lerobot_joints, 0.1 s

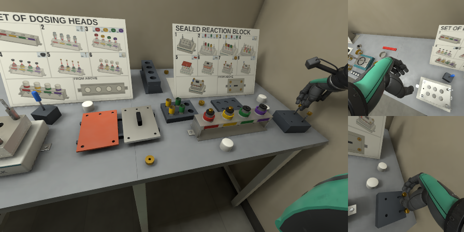R joints 49 121 -57 93 90 -42 43, 370 -712 89, 1 0 -100, 61 -79 0, 23, tips 15 28 125, 23 66 126, 7 66 125, -10 40 66, -21 40 59. L joints 130 50 -79 59 84 -98 45, 615 380 337, -5 -36 -93, -84 -48 23, 44, tips 15 -17 124, 21 -76 125, 4 -76 125, -12 -76 122, -28 -78 110. Torso joints 163. Base. Head -26 30. Camera 182 -40 390, 64 -38 -67, -43 -90 10
{"right_j1.pos": 48.8, "right_j2.pos": 120.9, "right_j3.pos": -57.0, "right_j4.pos": 92.7, "right_j5.pos": 89.7, "right_j6.pos": -42.2, "right_j7.pos": 42.8, "right_grip.pos": 24, "right_thumb_x.pos": 14.6, "right_thumb_y.pos": 28.1, "right_thumb_z.pos": 124.6, "right_index_x.pos": 23.4, "right_index_y.pos": 65.7, "right_index_z.pos": 125.6, "right_middle_x.pos": 6.7, "right_middle_y.pos": 66.0, "right_middle_z.pos": 125.1, "right_ring_x.pos": -9.8, "right_ring_y.pos": 40.5, "right_ring_z.pos": 66.0, "right_little_x.pos": -21.2, "right_little_y.pos": 39.6, "right_little_z.pos": 59.3, "left_j1.pos": 129.5, "left_j2.pos": 50.5, "left_j3.pos": -78.9, "left_j4.pos": 58.9, "left_j5.pos": 83.8, "left_j6.pos": -97.9, "left_j7.pos": 45.1, "left_grip.pos": 46, "left_thumb_x.pos": 15.0, "left_thumb_y.pos": -17.3, "left_thumb_z.pos": 124.4, "left_index_x.pos": 21.2, "left_index_y.pos": -76.1, "left_index_z.pos": 125.2, "left_middle_x.pos": 3.7, "left_middle_y.pos": -76.0, "left_middle_z.pos": 125.2, "left_ring_x.pos": -12.5, "left_ring_y.pos": -76.3, "left_ring_z.pos": 121.6, "left_little_x.pos": -27.6, "left_little_y.pos": -78.3, "left_little_z.pos": 109.6, "t1.pos": 163.3, "forward.pos": 0.0, "left.pos": 0.0, "turn_left.pos": 0.0, "pan.pos": -25.9, "tilt.pos": 30.1}

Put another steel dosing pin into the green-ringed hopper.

{"right_j1.pos": 48.8, "right_j2.pos": 120.8, "right_j3.pos": -57.0, "right_j4.pos": 92.7, "right_j5.pos": 89.7, "right_j6.pos": -42.2, "right_j7.pos": 42.9, "right_grip.pos": 13, "right_thumb_x.pos": 14.6, "right_thumb_y.pos": 34.2, "right_thumb_z.pos": 124.6, "right_index_x.pos": 23.4, "right_index_y.pos": 59.7, "right_index_z.pos": 125.6, "right_middle_x.pos": 6.7, "right_middle_y.pos": 61.0, "right_middle_z.pos": 125.1, "right_ring_x.pos": -9.8, "right_ring_y.pos": 40.7, "right_ring_z.pos": 65.5, "right_little_x.pos": -21.0, "right_little_y.pos": 39.6, "right_little_z.pos": 59.5, "left_j1.pos": 129.5, "left_j2.pos": 50.5, "left_j3.pos": -78.9, "left_j4.pos": 58.9, "left_j5.pos": 83.8, "left_j6.pos": -97.9, "left_j7.pos": 45.1, "left_grip.pos": 45, "left_thumb_x.pos": 14.9, "left_thumb_y.pos": -16.5, "left_thumb_z.pos": 124.6, "left_index_x.pos": 21.1, "left_index_y.pos": -76.2, "left_index_z.pos": 125.1, "left_middle_x.pos": 3.7, "left_middle_y.pos": -76.0, "left_middle_z.pos": 125.2, "left_ring_x.pos": -12.4, "left_ring_y.pos": -76.5, "left_ring_z.pos": 121.6, "left_little_x.pos": -27.6, "left_little_y.pos": -78.5, "left_little_z.pos": 109.6, "t1.pos": 163.3, "forward.pos": 0.0, "left.pos": 0.0, "turn_left.pos": 0.0, "pan.pos": -25.9, "tilt.pos": 30.1}
